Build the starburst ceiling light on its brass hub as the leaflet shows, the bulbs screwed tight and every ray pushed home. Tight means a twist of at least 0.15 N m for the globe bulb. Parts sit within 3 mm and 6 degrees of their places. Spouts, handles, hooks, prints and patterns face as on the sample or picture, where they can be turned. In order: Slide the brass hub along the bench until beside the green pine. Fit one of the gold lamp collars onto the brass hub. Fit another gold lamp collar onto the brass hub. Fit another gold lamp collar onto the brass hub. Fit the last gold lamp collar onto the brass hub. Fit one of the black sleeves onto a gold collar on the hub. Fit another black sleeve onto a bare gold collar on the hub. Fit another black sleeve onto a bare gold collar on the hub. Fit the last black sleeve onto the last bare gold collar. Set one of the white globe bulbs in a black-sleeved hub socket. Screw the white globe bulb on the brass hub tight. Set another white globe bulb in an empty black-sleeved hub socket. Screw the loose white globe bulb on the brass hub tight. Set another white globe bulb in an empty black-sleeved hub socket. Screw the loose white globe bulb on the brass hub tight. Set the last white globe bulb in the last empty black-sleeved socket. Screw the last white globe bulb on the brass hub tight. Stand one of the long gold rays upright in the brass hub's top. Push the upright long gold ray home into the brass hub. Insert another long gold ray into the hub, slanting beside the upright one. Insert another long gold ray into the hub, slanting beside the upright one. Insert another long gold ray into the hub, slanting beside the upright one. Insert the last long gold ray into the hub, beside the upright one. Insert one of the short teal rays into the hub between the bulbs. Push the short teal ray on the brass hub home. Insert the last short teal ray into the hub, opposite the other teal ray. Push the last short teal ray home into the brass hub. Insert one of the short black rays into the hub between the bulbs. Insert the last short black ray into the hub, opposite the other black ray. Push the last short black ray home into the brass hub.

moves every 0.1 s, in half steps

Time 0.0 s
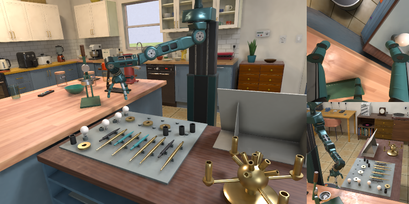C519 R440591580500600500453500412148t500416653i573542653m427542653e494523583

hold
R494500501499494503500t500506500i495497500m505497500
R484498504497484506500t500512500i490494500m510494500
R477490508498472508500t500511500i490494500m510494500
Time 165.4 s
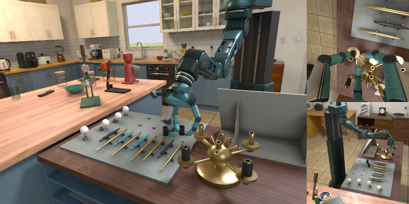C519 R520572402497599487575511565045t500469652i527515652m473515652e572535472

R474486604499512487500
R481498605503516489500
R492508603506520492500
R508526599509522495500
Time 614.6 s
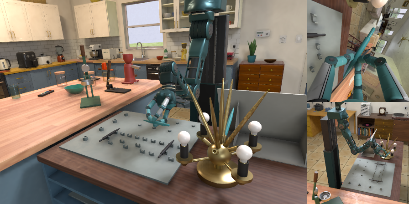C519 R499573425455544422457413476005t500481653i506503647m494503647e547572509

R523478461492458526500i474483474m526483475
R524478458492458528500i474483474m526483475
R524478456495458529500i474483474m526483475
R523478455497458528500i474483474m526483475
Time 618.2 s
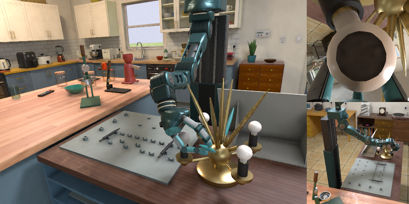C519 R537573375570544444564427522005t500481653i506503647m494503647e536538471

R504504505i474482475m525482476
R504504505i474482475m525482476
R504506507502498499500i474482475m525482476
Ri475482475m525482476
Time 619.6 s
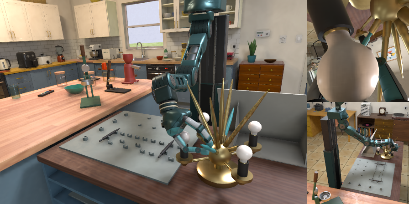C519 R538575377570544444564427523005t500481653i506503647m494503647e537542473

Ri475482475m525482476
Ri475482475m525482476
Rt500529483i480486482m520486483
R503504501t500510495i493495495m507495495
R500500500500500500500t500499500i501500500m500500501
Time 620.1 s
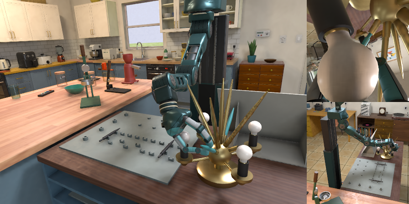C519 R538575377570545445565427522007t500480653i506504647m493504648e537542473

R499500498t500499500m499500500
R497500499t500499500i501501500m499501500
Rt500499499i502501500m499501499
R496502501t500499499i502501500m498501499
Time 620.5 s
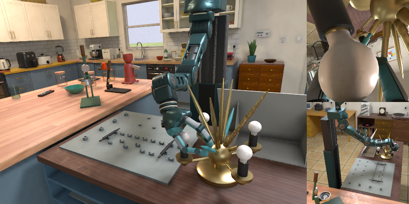C519 R538575377570545445565427522012t500477653i508505648m492505648e537541473

hold
R496500499
R496496493t500501500
R492492490
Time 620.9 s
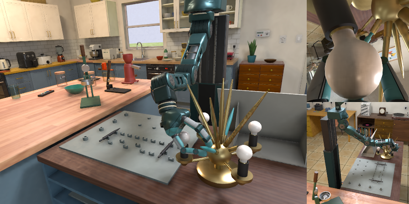C519 R537574377570545445565427523013t500477653i509505648m491505647e536541472

R491488486
R491488486
R496492493
hold
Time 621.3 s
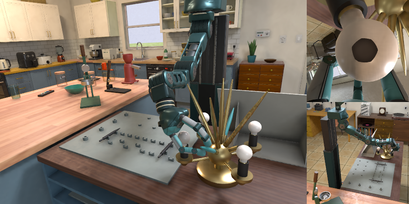C519 R535572375570545445565427523013t500477653i509505648m490506647e535536470

R500500500
hold
hold
R499502498
R499504498
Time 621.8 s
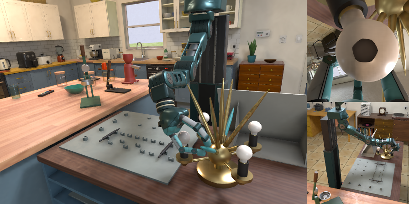C519 R535573374570545445565427523013t500477653i509505648m490506647e535536470

R499504498i502501501m498501501
hold
hold
hold
Rt500506500i503502504m496502505
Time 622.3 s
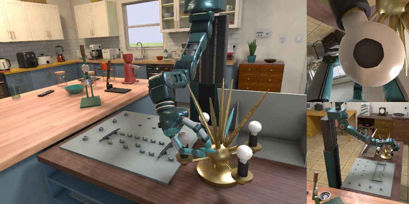C519 R535573374570545445565427523016t500478653i511506649m489507648e535536470

hold
Rt500501500i501500503m499501503
Rt500499499i498499501m503498500
Ri497498501m505497500
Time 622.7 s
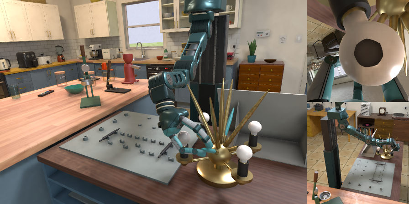C519 R535573374570545445565427523016t500479653i512507652m487507652e535536470

R502498499i496498500
Ri495497500m504498500
R504498499i495497500m505497500
Ri494497500m505497500
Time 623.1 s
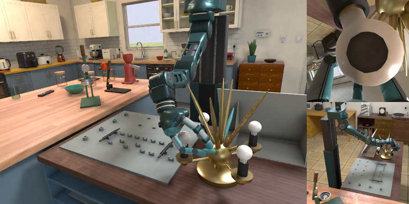C519 R536573374570545445565427523010t500478653i508505654m492505653e535536470

Ri495497499m505497500
Rt500514494i483490488m515491489
R500500500500498500500t500526486i470483473m528484474
Rt500533479i462478459m536479460
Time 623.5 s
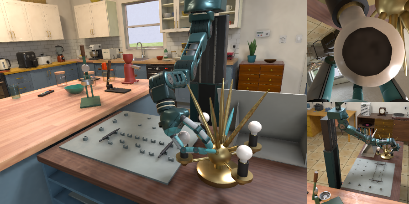C519 R536573374571545445564427523001t500485650i506503653m495503652e535536469

R500500500t500525485i466480466m531482469
Rt500523486
Rm532482468
Rt500524485i465480464m532481467
R501498502496502501500t500525484i465480463m533481466
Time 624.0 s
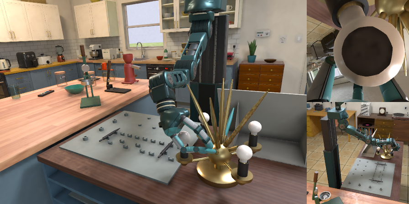C519 R536573374570545445564427523001t500486650i506503653m495503652e535535469

R503498503495502504500i464479462m534481465
R504502507t500526483i463479461m534480464
R508506510i463479460m535480463
R509514514502498499500
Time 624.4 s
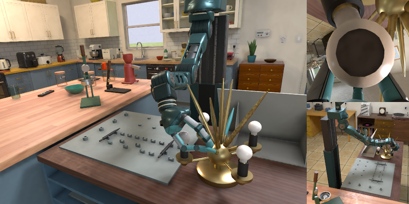C519 R537572375569544443566429524001t500486649i506503653m495503652e536540472

R512518517
R514518517
R516518516
R514518512504496501500
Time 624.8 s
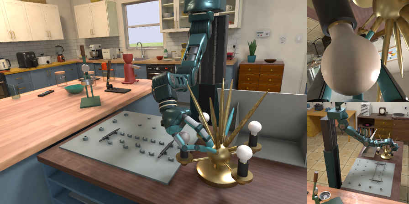C519 R537574377569544443566429524001t500486649i505503652m495503651e537543473

hold
hold
hold
R512514504
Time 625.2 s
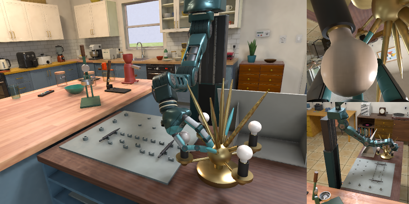C519 R537574377569545443566429524001t500485649i505503652m495503651e537543474

R513514506
R513516508
hold
R512514504
hold
Ri464479462m534480464
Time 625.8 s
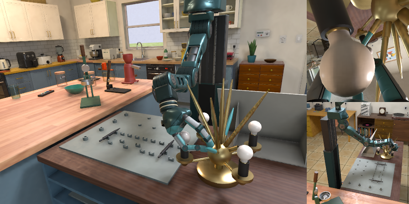C519 R538574378569544443566429524001t500486649i505503652m495503651e538544474

R505508503502498499500t500519489i473485475m525485476
R500502500500500500500t500505498i495497492m504497493
Rt500494503i512507500m488507501
R499500498t500492503i513508501m486508502
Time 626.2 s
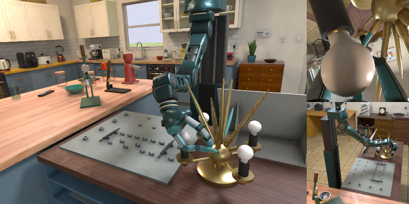C519 R538574378569544443566429524010t500484650i510506650m490506650e537544474

R497502499t500490504m488507503
Rt500494502
R497502499t500499500
R498500501t500501499
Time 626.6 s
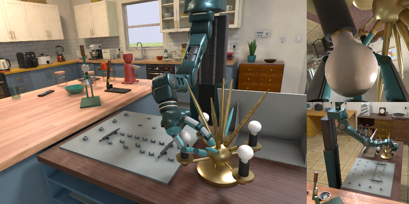C519 R537574377569544443566429524028t500477653i519511652m481511652e537543474

R489494506t500502499
R478484511t500501500
R463472516499504496500
R451464524497510490500
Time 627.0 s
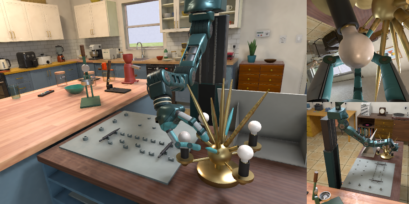C519 R531570380569543441565428523027t500478653i519511652m481511652e535543475

R443458538494522477500
R443458550493534465500
R451464556493540458500
R464470556492538456500
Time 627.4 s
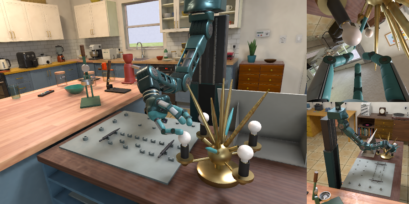C519 R520561390560523423550414513027t500478653i519511652m481511652e531552485

R477480558492538456500
R485488557493538454500
R495496556495536453500
R503502554497536453500
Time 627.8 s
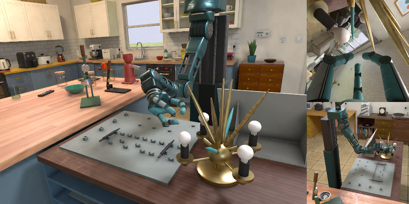C519 R517559401541503409521403506027t500478653i519511652m481511652e536564500

R509508552499534452500
R514510548499534452500
R514512544501534451500
R516514537503534451500
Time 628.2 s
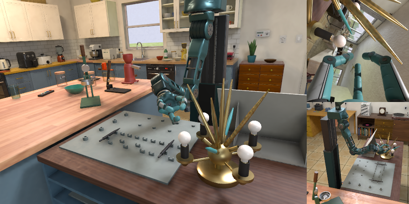C519 R519561411515494401487401504027t500478653i519511652m481511652e546573513

R516512530503532451500
R512508525505530450500
R509504516507530451500
R506500506509530451500
